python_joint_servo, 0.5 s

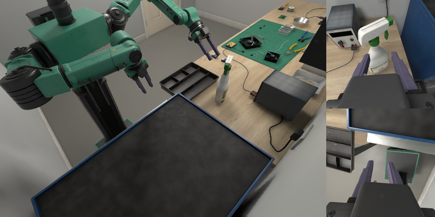R joints 103 17 -94 94 -77 76 -101, 362 89 252, 4 22 -97, -4 -97 -22, 30. L joints 52 118 -67 123 106 -18 -8, 460 449 252, 79 -14 -60, -16 -99 2, 45. Torso joints 799. Camera 812 -232 752, -48 43 -76, 73 68 -9
right.servo_j([1.794, 0.304, -1.639, 1.640, -1.347, 1.328, -1.769])
right.gripper.move(0.030)
left.servo_j([0.901, 2.064, -1.175, 2.153, 1.850, -0.306, -0.136])
left.gripper.move(0.045)
torso.move(0.799)

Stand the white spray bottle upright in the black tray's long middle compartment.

right.servo_j([1.771, 0.306, -1.646, 1.673, -1.382, 1.269, -1.732])
left.servo_j([1.236, 1.948, -1.529, 2.014, 2.142, -0.185, -0.618])
